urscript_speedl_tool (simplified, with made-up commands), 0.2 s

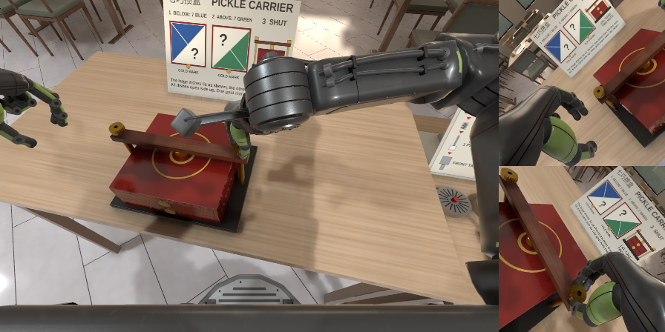R -18 345 289, -1 100 0, -31 0 95, 21, tips 15 28 124, 24 66 125, 6 64 125, -10 43 56, -22 42 51. L -365 281 276, 0 100 -1, -37 0 -93, 41, tips 15 -18 124, 24 -75 125, 7 -75 125, -10 -40 66, -21 -39 59. Base. Head 0 55. Camera 504, 0 82 57, 100 0 0

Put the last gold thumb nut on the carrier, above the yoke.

right: speedl(in_tool([0.001, -0.002, 0.003, 0.00, 0.00, 0.00]), a=5)
right: rq_move(238)
right: set_thumb([0.000, 0.005, 0.000])
right: set_index([0.000, 0.000, 0.000])
right: set_middle([0.000, 0.000, 0.000])
right: set_ring([0.000, 0.000, 0.000])
right: set_little([0.000, 0.000, 0.000])
left: speedl(in_tool([0.001, 0.002, -0.001, 0.00, 0.00, 0.00]), a=5)
left: rq_move(144)
left: set_thumb([0.000, 0.000, 0.000])
left: set_index([0.000, 0.000, 0.000])
left: set_middle([0.000, 0.000, 0.000])
left: set_ring([0.000, 0.000, 0.000])
left: set_little([0.000, 0.000, 0.000])
set_base([0.000, 0.000, 0.00])
set_head([0.00, 0.00])
